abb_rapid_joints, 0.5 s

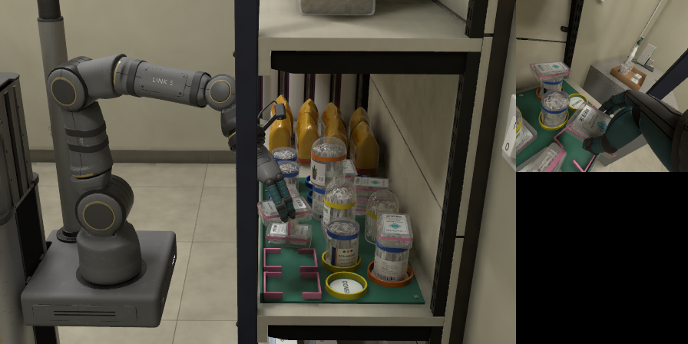R joints 1 -13 -20 106 -31 52 74, 424 -207 113, 35 8 -93, 22 -97 0, 49, tips 12 9 104, 18 70 105, 3 71 105. Torso joints 399. Base. Camera 399 -1247 631, -2 92 -40, 100 2 0
MoveAbsJ [0.7,-13.0,-20.1,105.8,-30.7,52.2,73.8], vmax, fine, tool0;
g_MoveTo 49.3;
Set_thumb [12.5,8.7,104.5];
Set_index [17.7,70.1,105.4];
Set_middle [3.5,71.0,105.5];
Set_torso [398.8];
Set_base [0.0,0.0,0.0];

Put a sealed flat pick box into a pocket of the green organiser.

MoveAbsJ [3.2,-6.0,-14.8,112.0,-41.4,50.4,98.4], vmax, fine, tool0;
g_MoveTo 34.4;
Set_thumb [13.8,23.5,103.4];
Set_index [17.0,60.4,105.1];
Set_middle [3.0,65.4,105.0];
Set_base [0.0,-0.1,0.0];
